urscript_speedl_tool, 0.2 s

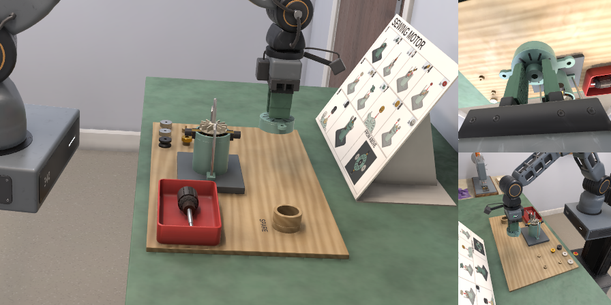R 133 473 1352, 0 100 -3, 7 -3 -100, 23. Base. Camera 1409, 3 39 92, 100 -8 0

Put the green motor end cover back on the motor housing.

speedl(in_tool([-0.135, 0.055, -0.169, -0.08, -0.01, 0.00]), a=5)
rq_move(215)
set_base([0.000, 0.000, 0.00])
